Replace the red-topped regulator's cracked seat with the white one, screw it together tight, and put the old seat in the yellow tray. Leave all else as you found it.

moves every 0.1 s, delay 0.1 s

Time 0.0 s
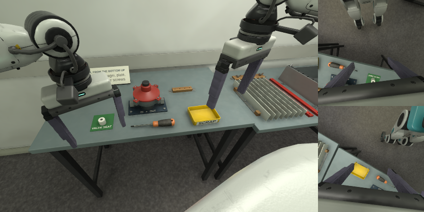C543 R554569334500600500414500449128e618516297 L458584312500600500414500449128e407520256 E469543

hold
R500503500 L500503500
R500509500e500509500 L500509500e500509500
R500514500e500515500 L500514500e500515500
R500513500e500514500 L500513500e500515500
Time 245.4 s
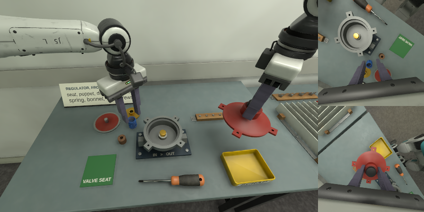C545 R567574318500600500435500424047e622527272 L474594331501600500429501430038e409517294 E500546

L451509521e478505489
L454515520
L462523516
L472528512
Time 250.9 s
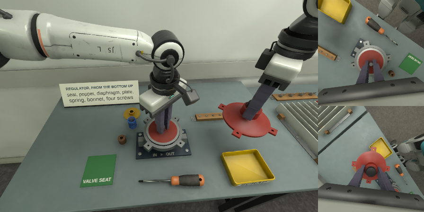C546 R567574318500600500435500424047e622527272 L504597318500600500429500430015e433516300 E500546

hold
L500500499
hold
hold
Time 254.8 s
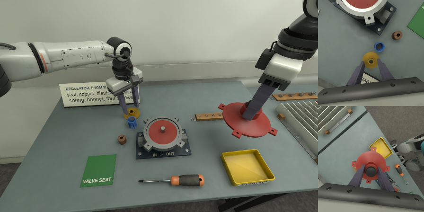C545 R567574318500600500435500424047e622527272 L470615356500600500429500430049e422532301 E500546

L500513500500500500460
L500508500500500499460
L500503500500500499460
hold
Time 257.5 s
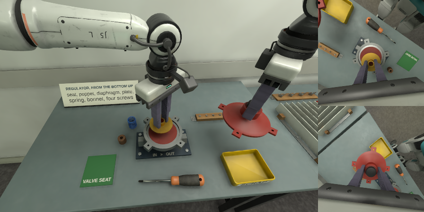C545 R567574318500600500435500424047e622527272 L503590319500600500429500430024e431512299 E500546

L501504499
hold
hold
L500500500
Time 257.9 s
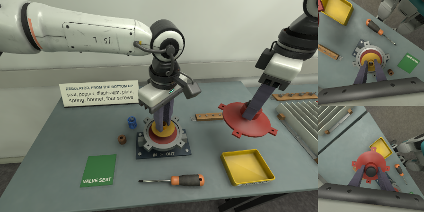C546 R567574318500600500435500424047e622527272 L504592318501600500429500430024e432513300 E500546

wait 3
L499500500
hold
L500502500
L500503500
L500503500500500501500
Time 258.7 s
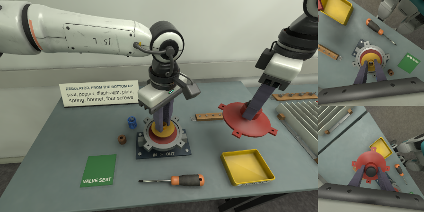C546 R567574318500600500435500424047e622527272 L504593318501600500429500430024e432514300 E500546

L500503500
hold
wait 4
L500499499
hold
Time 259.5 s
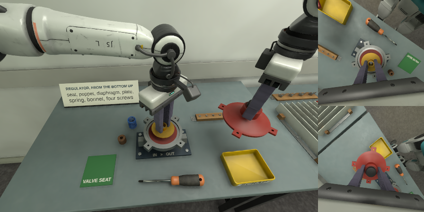C546 R567574318500600500435500424047e622527272 L504594318500600500429500430024e433514300 E500546

hold
hold
L499505500
L500510500
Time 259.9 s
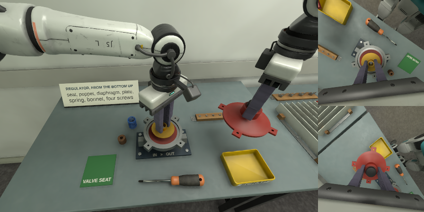C546 R567574318500600500435500424047e622527272 L504594318500600500429500430024e432514300 E500546

L500511499
L500508500
hold
L500501500500500500525
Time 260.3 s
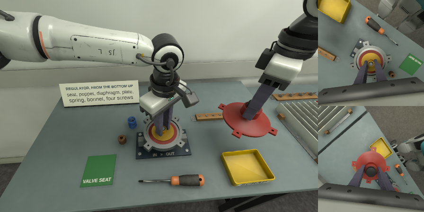C546 R567574318500600500435500424047e622527272 L504598318500600500429500430024e433516300 E500546

hold
hold
hold
hold
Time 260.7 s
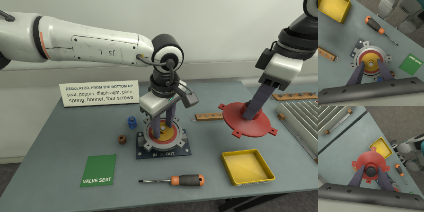C546 R567574318500600500435500424047e622527272 L504598318500600500429500430049e433516300 E500546

hold
L500491499
L499483500
L495483504
L488487509
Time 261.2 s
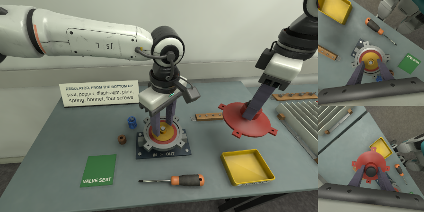C545 R567574318500600500435500424047e622527272 L504594318500600500429500430049e432515300 E500546

L477492516
L467495522500500500509
L460499526
L459502527e473504494
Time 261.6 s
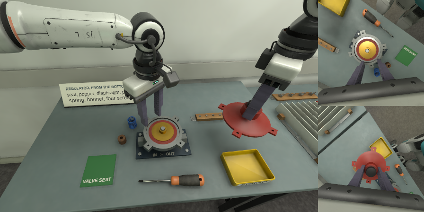C546 R567574318500600500435500424047e622527272 L492590326500600500429500430049e425514299 E500546

L461509526e477504494
L465516524
L474523518
L484527511
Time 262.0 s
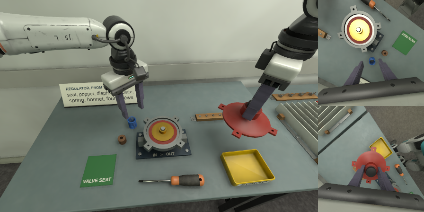C545 R567574318500600500435500424047e622527272 L476596337500600500429500430058e415517296 E500546

L492523505
L498515502
L500508500
L500504500
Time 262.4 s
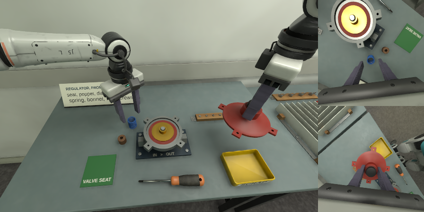C546 R567574318500600500435500424047e622527272 L473604339500600500429500430058e413522297 E500546

L500502500
hold
hold
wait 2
L500506500
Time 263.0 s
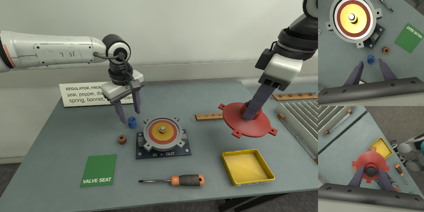C546 R567574318500600500435500424047e622527272 L473605339500600500429500430058e413523297 E500546

L500512500
L500518500
L500520500
L500516500
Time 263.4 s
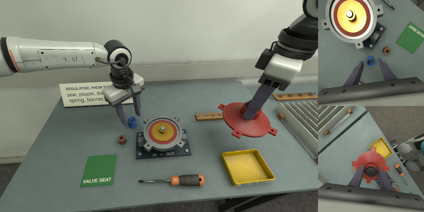C546 R567574318500600500435500424047e622527272 L473610339500600500429500430058e413525298 E500546

L500510500501500499460
L501506500501500499460
L500503500500500500460
hold
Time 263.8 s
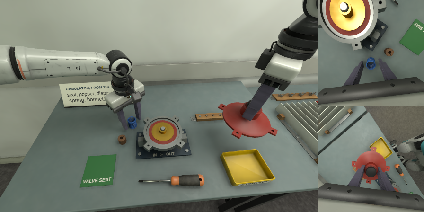C546 R567574318500600500435500424047e622527272 L473615339501600500429501430058e413528298 E500546

L500500500500500500461
hold
hold
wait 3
L500492499
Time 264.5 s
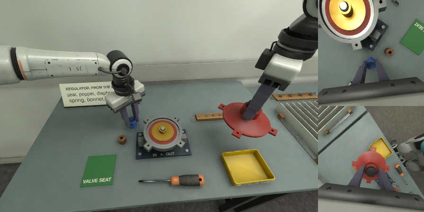C546 R567574318500600500435500424047e622527272 L473616339500600500429500430032e413528298 E500546

L500482499
L502470499
L504461497
L509455493
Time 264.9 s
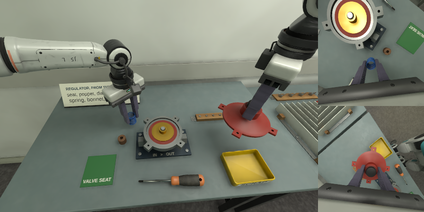C546 R567574318500600500435500424047e622527272 L474606339501600501429501430032e413524297 E500546

L516454489e509474498
L525462484
L533473478
L538486474
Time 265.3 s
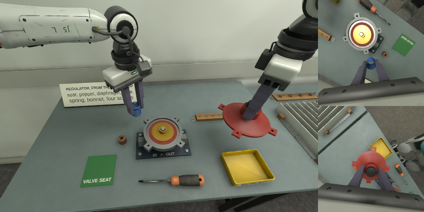C545 R567574318500600500435500424047e622527272 L482588333500600501429501430032e416514296 E500546

L541495472
L539501474
L534503477
L522506485
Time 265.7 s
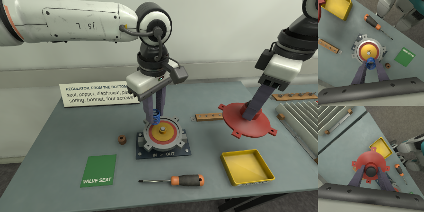C546 R567574318500600500435500424047e622527272 L500586321500600501429500430032e427511298 E500546

L511508492
L504507497
L501504499
hold
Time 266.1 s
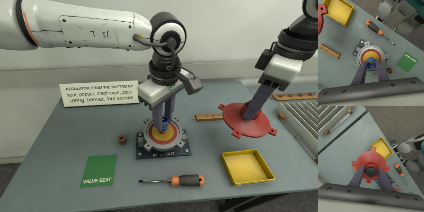C546 R567574318500600500435500424047e622527272 L504589318500600500429500430032e432512299 E500546

L500501500
hold
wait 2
L500501500
L500502500
